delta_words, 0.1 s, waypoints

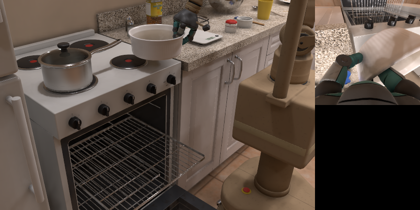R 84 406 1280, -40 91 -11, -87 -42 -25, 5, tips 0 -22 120, 8 5 119, -6 3 118. Camera 1414, 0 49 87, 100 0 0

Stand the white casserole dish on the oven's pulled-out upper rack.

R right 14 up 8 near 31 tipnear 1 ccw 19 tipleft 3 open 3t500525481i474485469m523487471
